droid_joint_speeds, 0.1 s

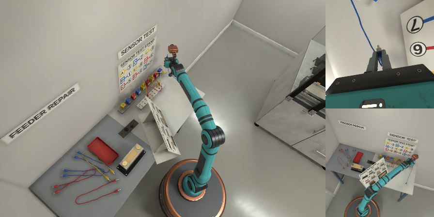R joints 30 13 82 -7 18 8, 868 -476 242, 78 -50 -38, 54 84 0, 12. Camera 302 538 1339, 22 -48 -85, -77 -62 15

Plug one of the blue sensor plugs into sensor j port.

[-0.02, 0.13, 0.04, 0.08, 0.04, -0.09, 1.00]
